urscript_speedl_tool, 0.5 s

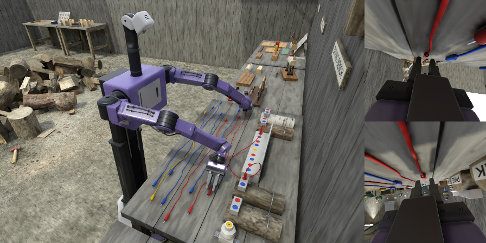R 118 851 744, -34 61 -71, 91 0 -42, 23. L 486 851 1529, 33 62 71, -91 0 42, 22. Base. Camera 883, -1 53 85, 100 2 0

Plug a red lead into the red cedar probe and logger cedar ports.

speedl(in_tool([0.012, -0.001, 0.010, 0.00, 0.00, 0.00]), a=5) # right
rq_move(194) # right
speedl(in_tool([0.011, 0.000, 0.010, 0.00, 0.00, 0.00]), a=5) # left
rq_move(195) # left
set_base([0.000, 0.000, 0.000])
